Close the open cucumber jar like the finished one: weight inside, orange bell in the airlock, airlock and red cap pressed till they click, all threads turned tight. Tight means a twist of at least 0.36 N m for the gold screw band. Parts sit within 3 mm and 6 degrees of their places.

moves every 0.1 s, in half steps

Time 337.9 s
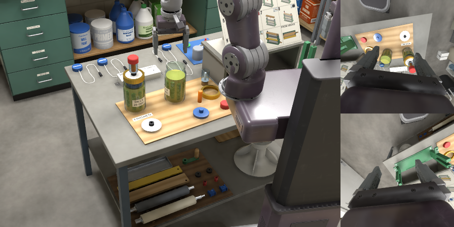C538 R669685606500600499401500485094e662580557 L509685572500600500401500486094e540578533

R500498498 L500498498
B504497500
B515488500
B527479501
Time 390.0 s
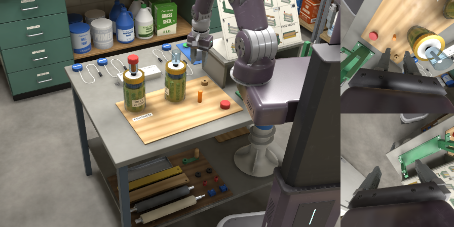C538 R679685625500600499401500485094e672580575 L539725618502600504411499545038e551608583

L521606497496484501500
L516604500498486501500
L512592501498486501500
L506576500498486501500
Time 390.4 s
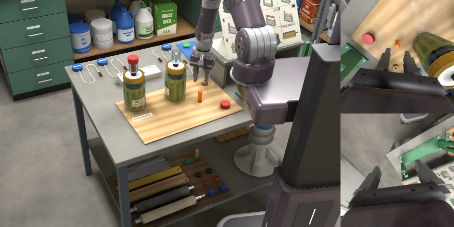C538 R679685625500600499401500485094e672580575 L543750619500600500406500533038e552626592

L502554499500488502500
L500534498500492500500
L499516498500496500500
hold
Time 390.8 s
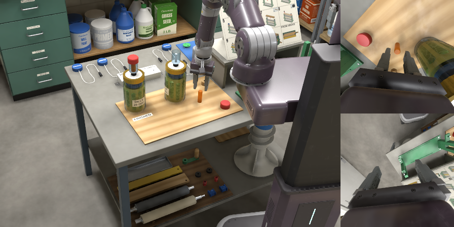C538 R679685625500600499401500485094e672580575 L543757619500600499404500528038e551634594

L500498500
hold
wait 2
L500514500
L500528500
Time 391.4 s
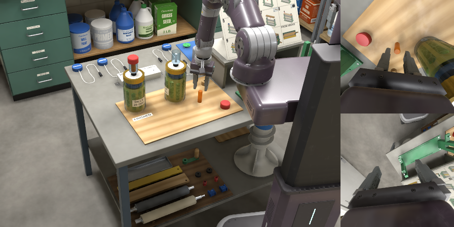C538 R679685625500600499401500485094e672580575 L543758619500600500404500528038e551636594

L500524500502500500500
L500514500
L500506498
hold
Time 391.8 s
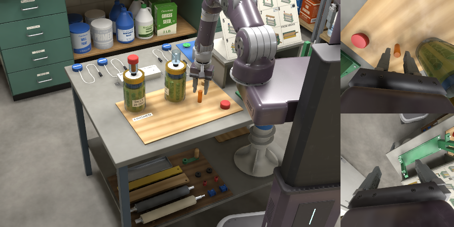C538 R679685625500600499401500485094e672580575 L543762619500600500404500528038e551640595

hold
L500498498500500500474
hold
hold
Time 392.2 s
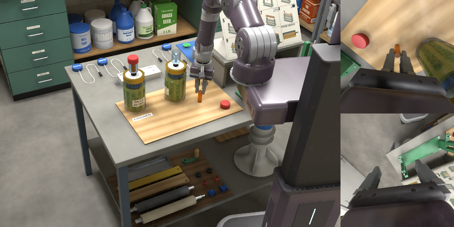C538 R679685625500600499401500485094e672580575 L543762619500600500404500528018e551640595

hold
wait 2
L500478498
L498456500
L496430499
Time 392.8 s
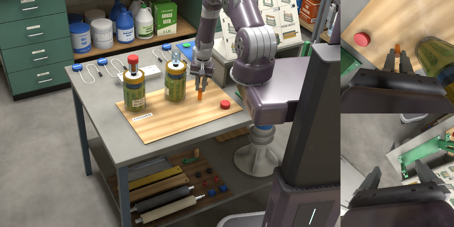C538 R679685625500600499401500485094e672580575 L543758619500600501404499528017e552635594

L492410500
L487400501
L485398502
L483398504
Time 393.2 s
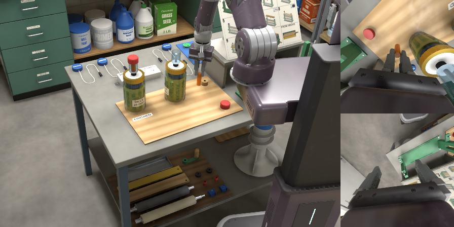C538 R679685625500600499401500485094e672580575 L541737620499600501404499528017e552617589

L481398503
L477398502
L474400504
L469400507
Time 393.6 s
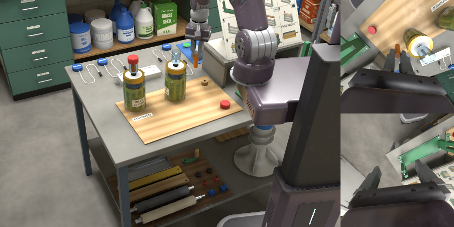C538 R679685625500600499401500485094e672580575 L536717621500600501404499528017e552602580

L463404507
L450414508
L439428511
L433458512
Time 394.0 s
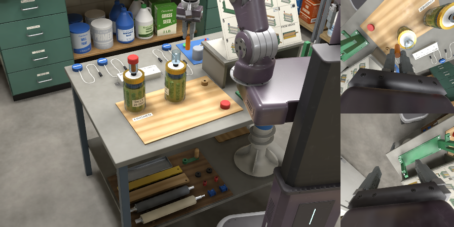C538 R679685625500600499401500485094e672580575 L525696623500600500404500528017e549595574

L437490511
L457510506
L479516501
L494512499
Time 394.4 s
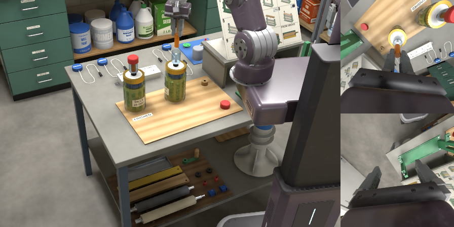C538 R679685625500600499401500485094e672580575 L516696625500600500404500528017e544599576

hold
hold
hold
hold
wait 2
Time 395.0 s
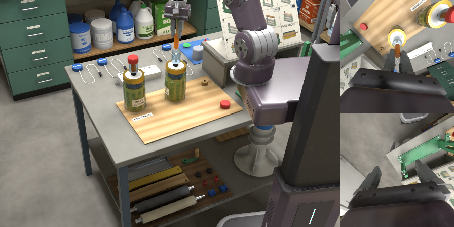C538 R679685625500600499401500485094e672580575 L515697625500600500404500528017e544599576

L500512498
L502526499
L500538498
L500546500
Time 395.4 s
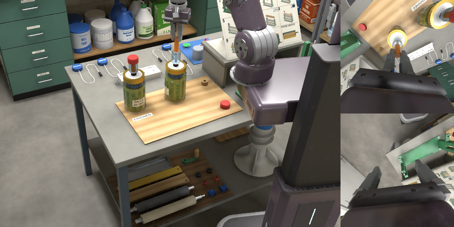C538 R679685625500600499401500485094e672580575 L516701625500600500404500528017e543602578

L500548498
L500544498
L500532498
L503522497
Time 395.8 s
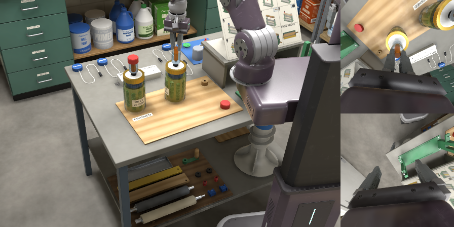C538 R679685625500600499401500485094e672580575 L515713625500600500404500528017e541608581

L502512499
L500508498
hold
hold
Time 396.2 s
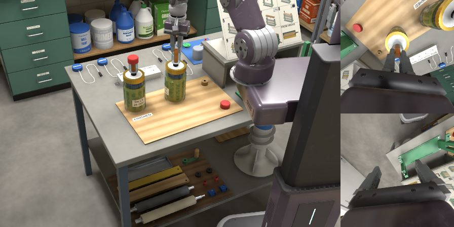C538 R679685625500600499401500485094e672580575 L515715625500600500404500528017e541609581

L501500496500500500512
hold
hold
hold
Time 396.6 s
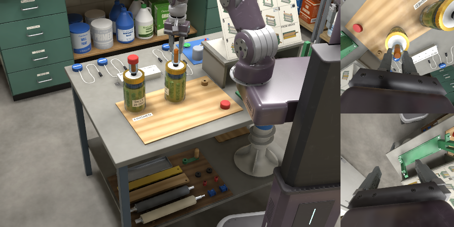C538 R679685625500600499401500485094e672580575 L515715625500600500404500528029e541609581

hold
hold
L505480497
L514462495500500500532
L538458489
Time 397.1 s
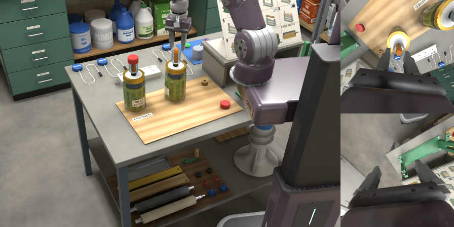C538 R679685625500600499401500485094e672580575 L518710625500600500404500528053e542606580

L562468483
L578496477
L585526476
Re500504502 L580552477e531508522
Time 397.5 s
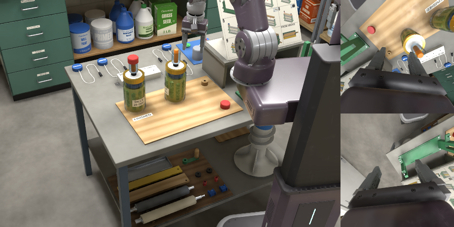C538 R680685625500600499401500485094e672580575 L535712620499600500404499528061e551600578

L571568479
L565576481
L561580480
L558582482
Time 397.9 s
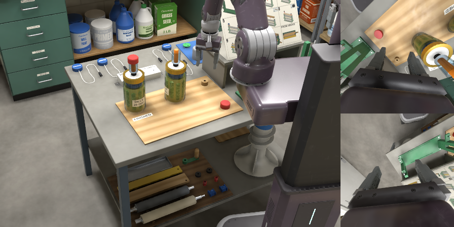C538 R679685625500600499401500485094e672580575 L549729616499600500404500528061e557608586

L556582481
L556582483
L556582483
L554582483
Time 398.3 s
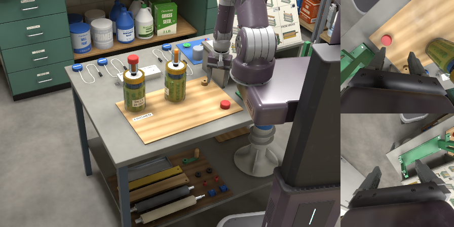C538 R679685625500600499401500485094e672580575 L561748613500600500404500528061e564621593

L552582484
L543574486
L532560490
L520544493
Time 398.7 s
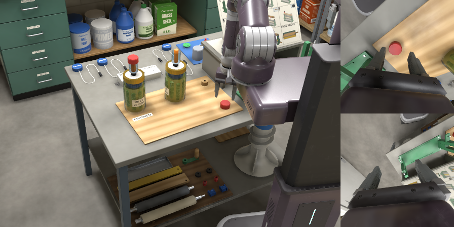C538 R680685625500600499401500485094e672580575 L570763610500600500404500528061e571636597

L511528497
L505512497
L500502498
hold
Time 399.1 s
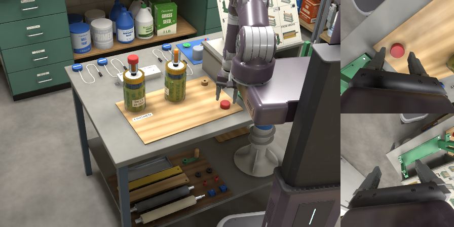C538 R679685625500600499401500485094e672580575 L571766610500600500404500528061e572640597

hold
hold
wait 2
L498500500
hold
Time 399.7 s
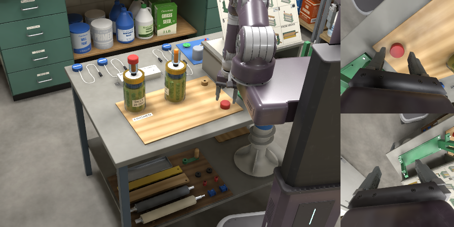C538 R680685625500600499401500485094e672580575 L571766610500600500404500528061e572640597

hold
hold
L500512500
L500526502
L500530502
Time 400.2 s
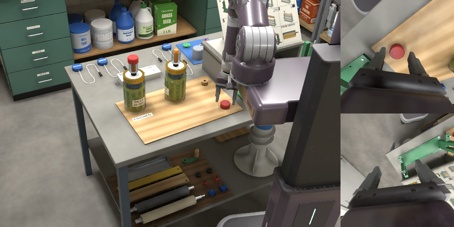C538 R680685625500600499401500485094e672580575 L571769611500600500404500528061e572643598

L500528502
L500520500
L499510498
hold
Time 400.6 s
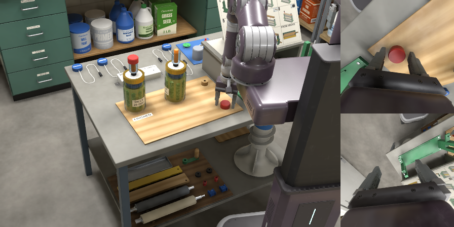C538 R679685625500600499401500485094e672580575 L571774611500600500404500528061e572648598

hold
L500498498500500500466
hold
L500498500
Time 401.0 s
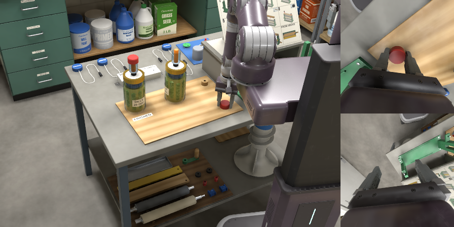C538 R679685625500600499401500485094e672580575 L571774611500600500404500528043e572648598

hold
hold
hold
L494478499
L485456500
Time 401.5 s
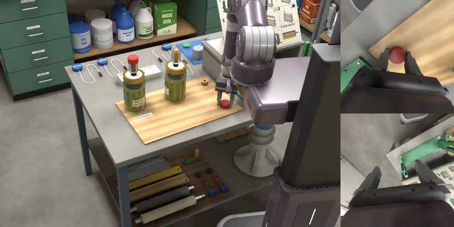C538 R679685625500600499401500485094e672580575 L570772611500600500404500528043e571646598

L472432503
L459416508
L452408510
L450408510
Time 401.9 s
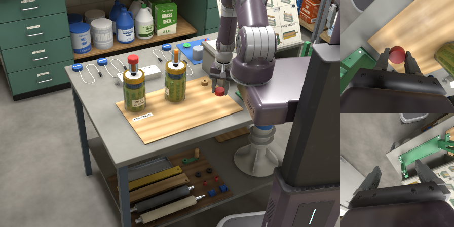C538 R679685625500600499401500485094e672580575 L562755613500600501404500528043e565630595

L448408511
L445408513
L448408511
L448408511
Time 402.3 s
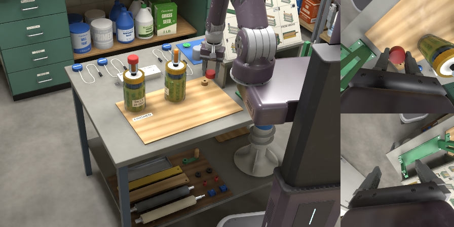C538 R679685625500600499401500485094e672580575 L552738616500600500404500528043e558614588

L446410511
L441410514
L438414515
L434418516
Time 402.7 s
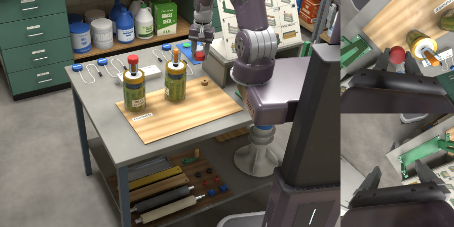C538 R679685625500600499401500485094e672580575 L540718619500600500404500528043e553602581

L425428518
L419442518
L421470517
L432496516
